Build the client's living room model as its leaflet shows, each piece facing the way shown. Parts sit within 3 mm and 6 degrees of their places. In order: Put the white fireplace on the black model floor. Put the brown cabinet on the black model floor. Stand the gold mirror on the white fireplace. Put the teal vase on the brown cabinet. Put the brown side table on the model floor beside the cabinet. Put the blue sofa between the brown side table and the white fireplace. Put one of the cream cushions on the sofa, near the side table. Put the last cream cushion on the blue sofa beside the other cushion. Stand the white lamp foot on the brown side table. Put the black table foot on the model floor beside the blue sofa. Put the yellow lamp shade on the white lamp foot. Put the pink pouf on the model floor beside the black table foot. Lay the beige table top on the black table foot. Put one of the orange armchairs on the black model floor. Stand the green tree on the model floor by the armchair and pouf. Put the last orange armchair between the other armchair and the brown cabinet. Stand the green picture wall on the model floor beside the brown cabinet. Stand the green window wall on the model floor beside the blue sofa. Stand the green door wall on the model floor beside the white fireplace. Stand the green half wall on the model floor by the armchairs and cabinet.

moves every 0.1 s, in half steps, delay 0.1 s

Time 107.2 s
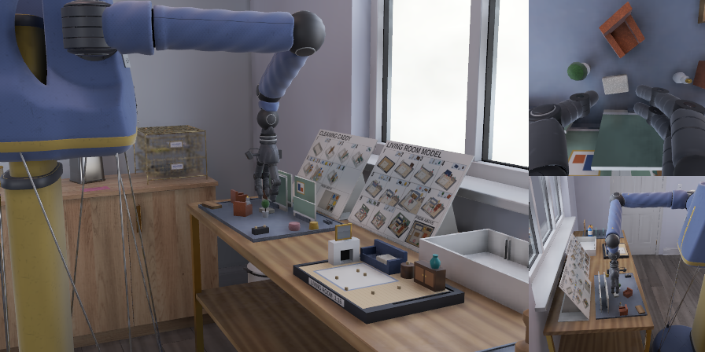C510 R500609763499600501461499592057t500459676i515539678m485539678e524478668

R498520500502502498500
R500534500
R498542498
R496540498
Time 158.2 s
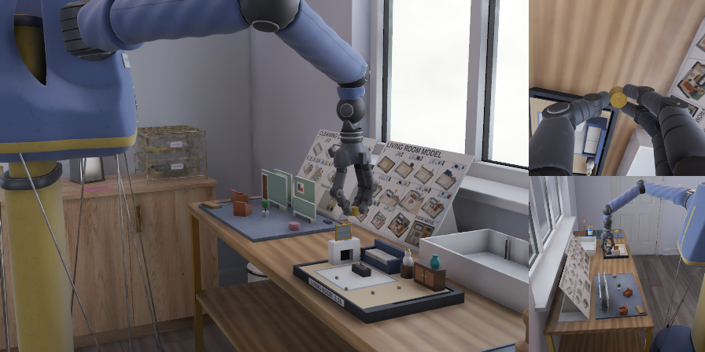C510 R559594641503600502583496556016t500479676i515518678m485518678e500467557

R539496386e464502454
R541498386500500498500i500494498e464504456
R541498386e466504460
R539498386498500498500e473504471
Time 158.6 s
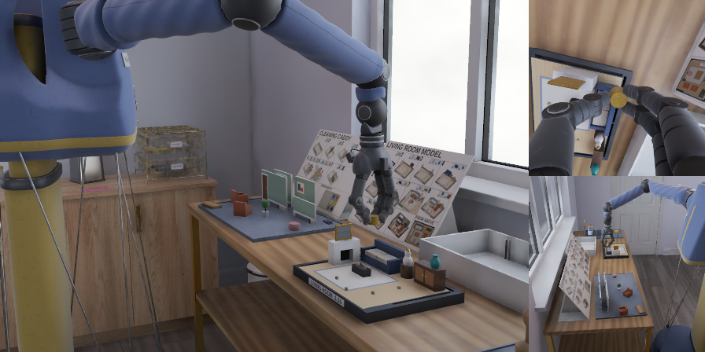C510 R568594616503600503583496556017t500479676i515518678m485518678e491467546

R539498390e477506475
R539498394e483506481
R532502409e490506490
R523504433
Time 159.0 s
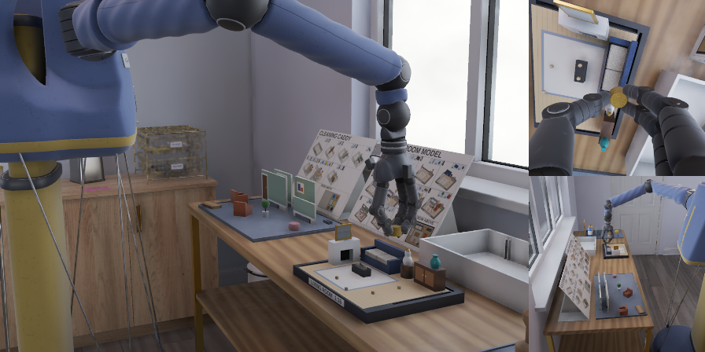C510 R577595592504600503583495556017t500479676i515518678m485518678e485467540

R512504462
hold
R498498500
R498496504
